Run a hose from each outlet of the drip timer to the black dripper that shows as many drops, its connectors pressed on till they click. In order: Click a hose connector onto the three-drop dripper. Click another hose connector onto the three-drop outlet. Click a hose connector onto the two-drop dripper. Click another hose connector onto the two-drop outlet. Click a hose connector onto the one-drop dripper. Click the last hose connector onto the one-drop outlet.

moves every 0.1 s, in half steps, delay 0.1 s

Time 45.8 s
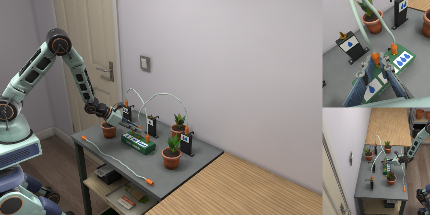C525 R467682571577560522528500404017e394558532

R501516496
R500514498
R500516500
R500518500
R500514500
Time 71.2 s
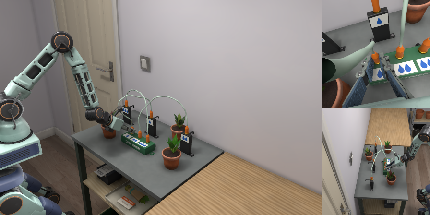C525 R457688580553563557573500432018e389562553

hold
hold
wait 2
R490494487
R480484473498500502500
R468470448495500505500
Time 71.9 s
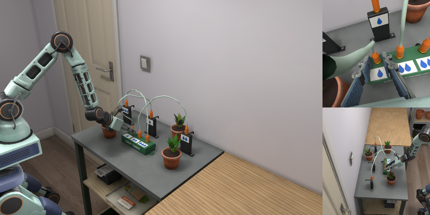C525 R456688579553563557573500432030e389562552

R461462431491500507520
R461458417488500512500e453438432
R466458412484500517500
R472458409482500517500
R472460411482500517500
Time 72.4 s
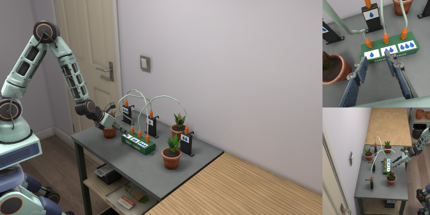C525 R447678561547572550573500431050e378548538

R476466421488500512500
R480472434493500507500
R485482456
R492488475
R496496488
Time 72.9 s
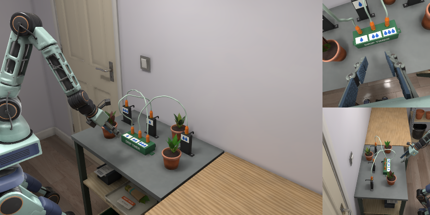C525 R440669542540580544573501431050e366540527

R499500496498500500500
hold
R500500502
hold
hold
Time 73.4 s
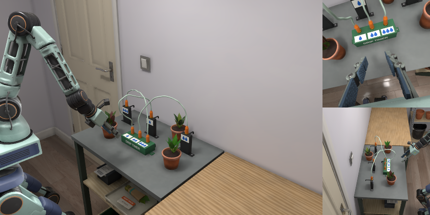C525 R440669540540581543573500431050e365539526

hold
hold
hold
hold
hold
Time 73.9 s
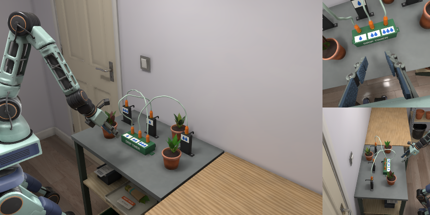C525 R440669540540581543573500431050e365539526

hold
hold
hold
hold
hold
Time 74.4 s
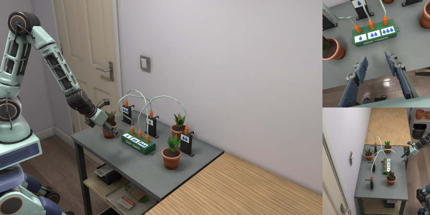C525 R440669540540581543573500431050e365539526

done
